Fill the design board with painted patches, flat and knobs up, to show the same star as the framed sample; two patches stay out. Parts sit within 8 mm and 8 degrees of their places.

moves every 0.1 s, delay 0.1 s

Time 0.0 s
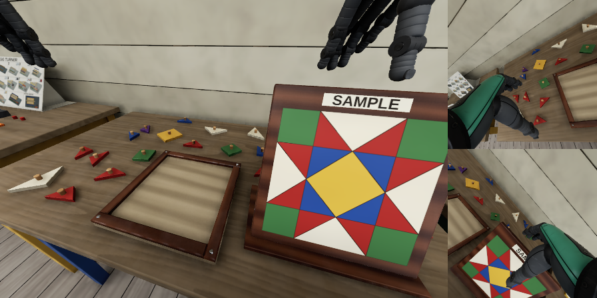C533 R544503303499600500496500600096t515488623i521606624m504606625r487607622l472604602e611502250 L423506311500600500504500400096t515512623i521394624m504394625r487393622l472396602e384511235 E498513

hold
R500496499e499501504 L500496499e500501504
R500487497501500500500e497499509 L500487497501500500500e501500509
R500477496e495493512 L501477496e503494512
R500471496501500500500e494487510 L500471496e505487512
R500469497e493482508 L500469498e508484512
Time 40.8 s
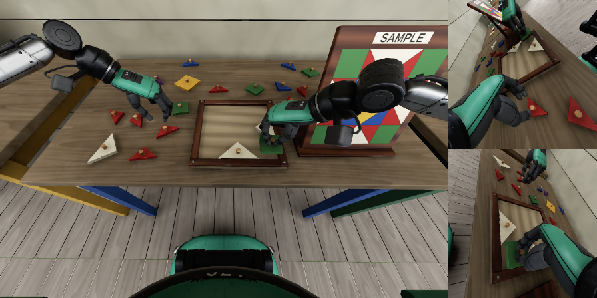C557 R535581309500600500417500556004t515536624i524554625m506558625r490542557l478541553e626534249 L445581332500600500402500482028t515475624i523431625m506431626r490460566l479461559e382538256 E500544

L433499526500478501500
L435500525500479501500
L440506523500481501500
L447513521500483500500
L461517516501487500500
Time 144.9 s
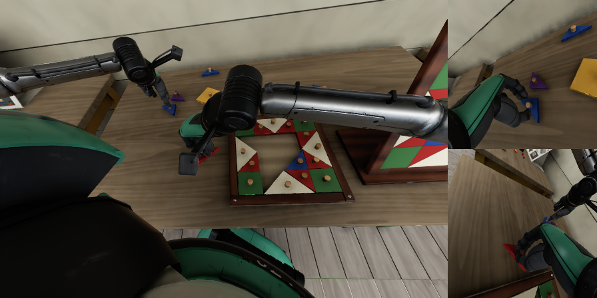C558 R485580296500600501414500551004t515536624i524553625m506558625r490541560l479540554e588537259 L439588357500600500544500410028t515475624i524432625m506431625r490460566l478461559e385523280 E530548

R563495478499492500500
R562498478499492500500r500501499l500501498
R558500479499493499500
R552502482499494499500
R539506486499495499500
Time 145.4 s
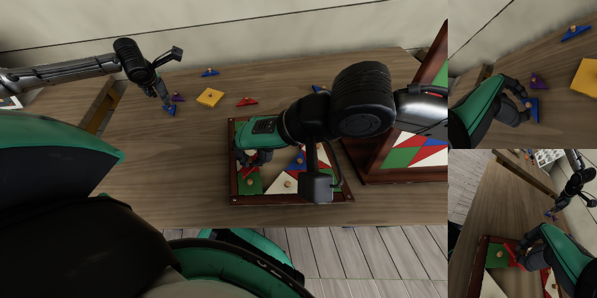C558 R514579286500600501408500540004t515536624i524553625m506558625r490541558l478541552e610538236 L439588357500600500544500410028t515475624i524432625m506431625r490460566l478461559e385523281 E530548

R526510491499497500500
R513508495499498500500
hold
hold
hold
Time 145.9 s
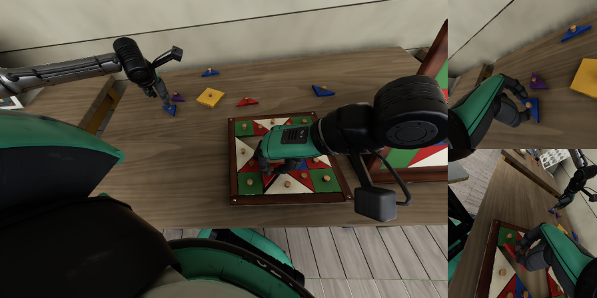C558 R522582283500600500407500537004t515536624i524553625m506558625r490541558l478541552e614540229 L439588357500600500544500410028t515475624i524432625m506431625r490460566l478461559e385523280 E530548

hold
R501504499499502501500
R502509498499503502500
R502512498499502502500e503503494
R501511499
R500510500
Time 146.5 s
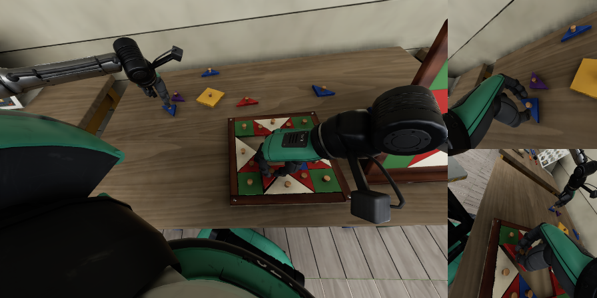C558 R522585283498600499408498539004t515536624i524553625m506558625r490541558l478541552e615541227 L439588357500600500544500410028t515475624i524432625m506431625r490460566l478461559e385523280 E530548

R500508500
R499507498
R498507496
R497505495m500495498r500501499
R498503496
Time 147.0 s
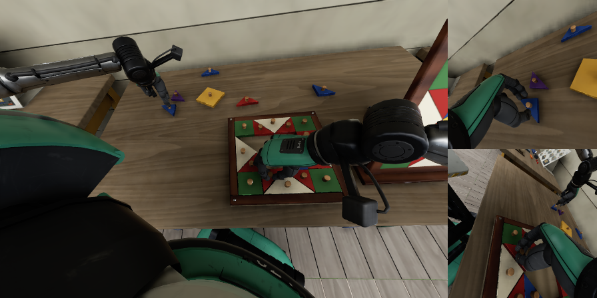C558 R521589282498600499408498539004t515536624i524553625m506558625r490541558l478541552e615543227 L439588357500600500544500410028t515475624i524432625m506431625r490460566l478461559e385523280 E530548

hold
R499501499
Ri500499500
hold
hold
R500501499t500503499m500498499 L499507500t500496500i500504500m500505500
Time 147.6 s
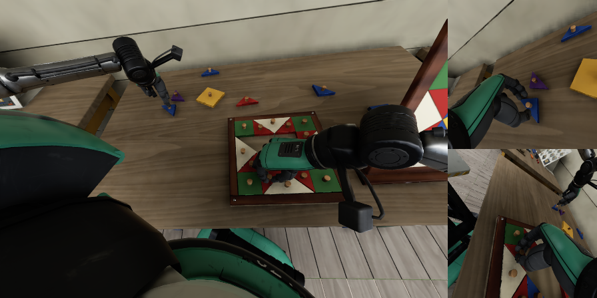C558 R521590281498600499408498540004t515536624i524552625m506557625r490542557l478541552e615543227 L439588357500600500544500410028t515475624i524432625m506431625r490460566l478461559e385523280 E530548

Rt499500500i500501500m500499500 L498514501
Rt500499500m500501500 L498516501i500505500m500505500
Rt500498500i500502500m500502500 L499512500t500497500i500505500m500505500
Rt500497500i500503500m500503500 L500506499t500497500i500505500m500505500
R500500500t500496500i500504500m500503500 L500502499i500505500m500505500
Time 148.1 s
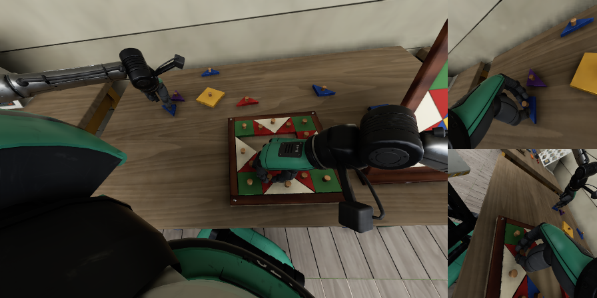C558 R521590281498600499408498539007t515535624i524554625m506559625r490542557l478541552e615543227 L438594358500600500544500410016t515470624i524439625m506439625r490460566l478461559e386524281 E530548

R500491500t500489500i501515500m500509500r500498502l500500502 Lt500497500i500505500m500505500
R500481501t501487500i500514500m500511500r500499504l500500503 Lt500497500i500505500m500505500
R500476507t500492500i500510500m500507500l500499503 Lt500496500i500505500m500505500
R500477516500500499500t500499500m500502500r500500503l500499502 Lt500496500i500505500m500505500
R500477531r500500502l501498504 Lt500499500i499502500m500501500
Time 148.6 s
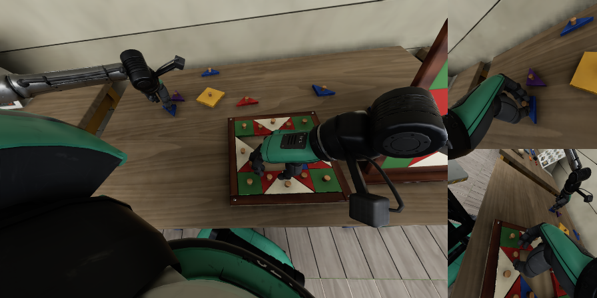C558 R521582284498600499408499539031t515523624i524568625m506570625r490541561l478540555e614540229 L438594358500600500544500410007t515467625i524446626m507445626r490460566l478461559e386524281 E530548

R500475545501500499500r500500502 L500499501t500495498i499502499m499502498r500500499l501500499
R500471555501500499500r500500502e480485534 L500492501t501492497m499503497r500500497l501500497
R499465560r500500502l500500502e476481537 L500484500t501491498i499504499m500505498
R499462563501501499500r500500502 L504477497500504500500i499504499r500500497
R500464564r500500502 L510476494500510500500r500500497l501499498
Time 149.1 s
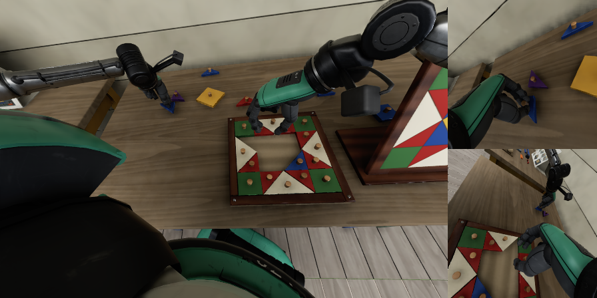C558 R521566311499600499408500539028t515525624i524568625m506569625r490541564l478539559e603533246 L439589357500600500543500410005t515466624i524446626m507445626r490460563l479461557e385523280 E530548

R500466565 L519474491500518500500t500493498l501499498
R500468565r500499501 L527476488500524500500r500500497l500499498
R500471562e451479533 L533484484500530500500
R500477556501500499500e448478528 L537493482500535500500r500499498l500500498
R500484545e452480521 L539499479500537500500
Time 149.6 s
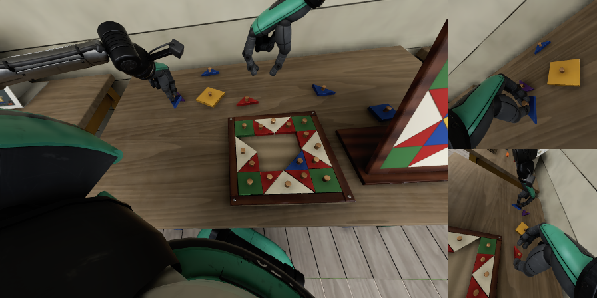C558 R521551342499600499408500540028t515525624i524568625m506569625r490540566l478539560e580524263 L453580351499600500501500400005t515466624i524446626m507446626r490460559l479460554e384520276 E530548

R500491533e460483514 L539500478500537499500
R501496518 L538500477500537499500r500499499l500499499
R502498507 L538499477500537499500
L537500476500537499500
L537500475500538499500
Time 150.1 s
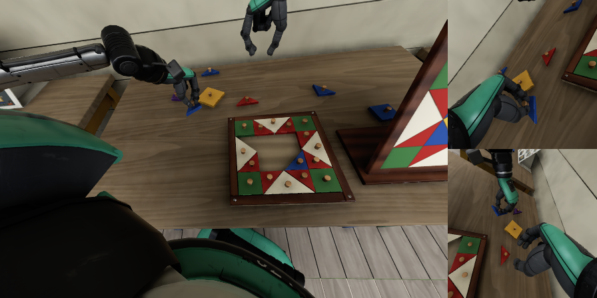C558 R521549350500600500408500540028t515525624i524568625m506569625r490540566l478539560e569519267 L471580340499600500441500419005t515466624i524446626m507446626r490458558l478459552e384521277 E530548

L535500475500538500500
L535500474500537500500
L535500473499537499500
L534500472499537499500
L533500472499537499500
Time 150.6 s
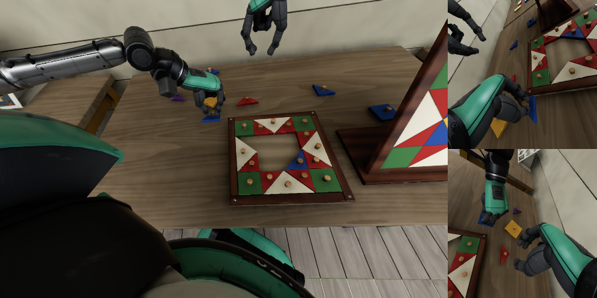C558 R521549350500600500408500540028t515525624i524568625m506569625r490540566l478539560e570519267 L489580327500600500404500471005t515466624i524446626m507446626r490458558l478459552e389526287 E530548

L533501470500537500500
L532500470500537500500
L531500469500537500500e531518534
L530499469499537500500
L530499468500537500500
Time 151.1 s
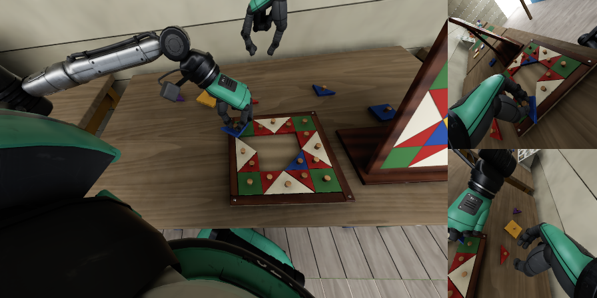C558 R521549350500600500408500540028t515525624i524568625m506569625r490540566l478539560e570519267 L505580312500600500406499534005t515466624i524446626m507446626r490458558l478459552e402536304 E530548

L529500466500537500500
L528500467500536500500
L525500468500534500500
L522500471500530500500
L517504477499523500500
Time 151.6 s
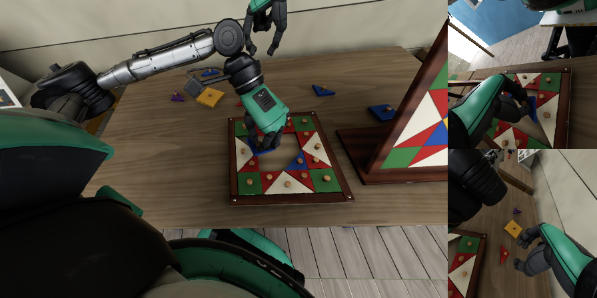C558 R521549350500600500408500540028t515525624i524568625m506569625r490540566l478539560e569519267 L518580296500600500442499582005t515466624i524446626m507446626r490458558l478459552e425545317 E530548

L512508484499516500500
L506507491500509500500
hold
hold
L500500500
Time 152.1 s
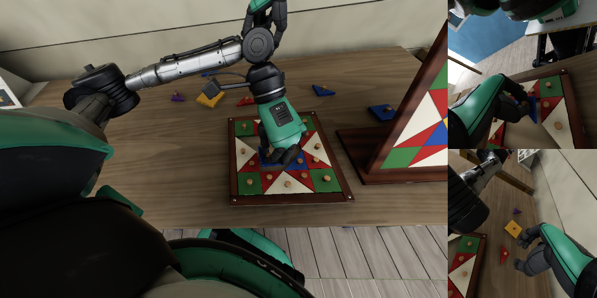C558 R521549350500600500408500540028t515525624i524568625m506569625r490540566l478539560e570519267 L521582292499600500456500590005t515466624i524446626m507446626r490458558l478459552e432548319 E530548

L500500500t499493498r500499499
L500502500499501499500
L500506500498503499500
L500510500498504499500e500502499
L500512500
L500511500500501499500
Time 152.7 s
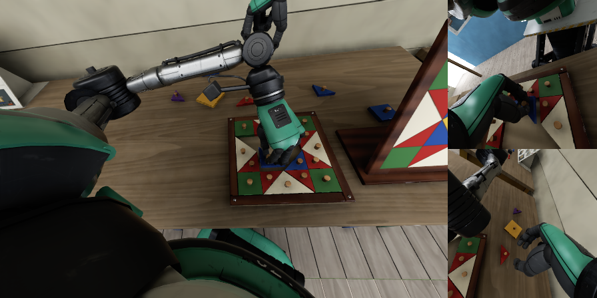C558 R521549351500600500408500540028t515525624i524568625m506569625r490540566l478539560e570519267 L521586292501600498459502591005t515466624i524446626m507445626r490457557l478459552e432549318 E530548

L500510500
L499508500
L498507498
L498506497
L498505497
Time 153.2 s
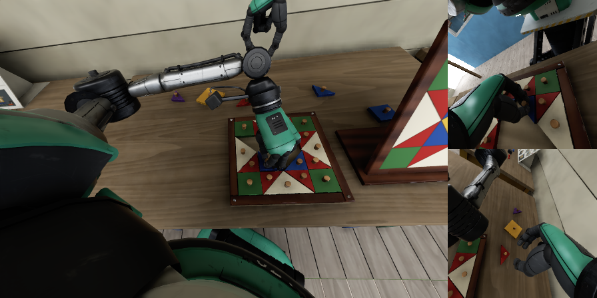C558 R521549351500600500408500540028t515525624i524568625m506569625r490540566l478539560e570519267 L521590291501600498460503591005t515466624i524446626m507445626r490457557l478459552e431551318 E530548

hold
L499501499
hold
hold
Lt500496499i500501499m499503499
L499501500t501500500i500500501m500501500
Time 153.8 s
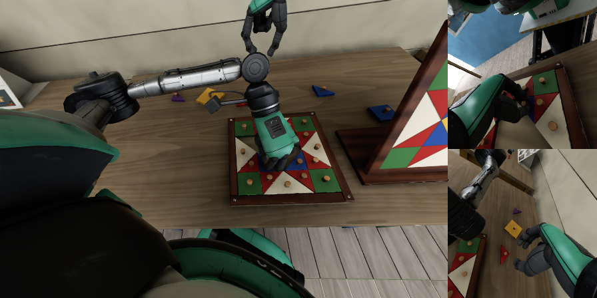C558 R521549351500600500408500540028t515525624i524568625m506569625r490540566l478539560e569519267 L521591291501600498460502591005t515466624i524446626m507445626r490457557l478459552e431551318 E530548

Lt500501500i500499500m500499500
Lt500502500i500498500m501498500
Lt500503500i500495500m500497500
L500500500t500504500i500496500m500497500
L500491499t500510500i501487500m500488499r500501502l500501502
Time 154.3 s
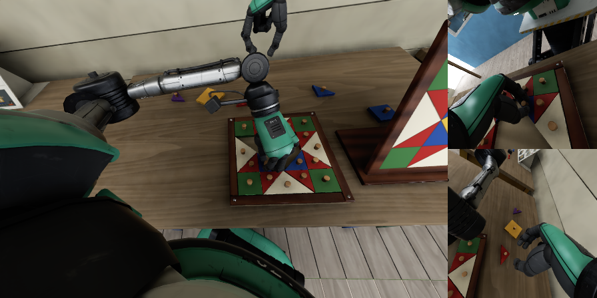C558 R521549351500600500408500540028t515525624i524568625m506569625r490540566l478539560e570519267 L520591291501600498460502591010t515468624i524443626m507442626r490457557l478459552e431551318 E530548

L499481500t500514500i501484499m500485499r500500504l500501504
L495474503500497500500t500508500i500490499m500490499r500500504l500501503
L489476508501491501500t500501500i499497499m500497500r500500504
L478484516501483501500t501496500i499502500l500500502
R499501500 L469492523501476501500m500502500
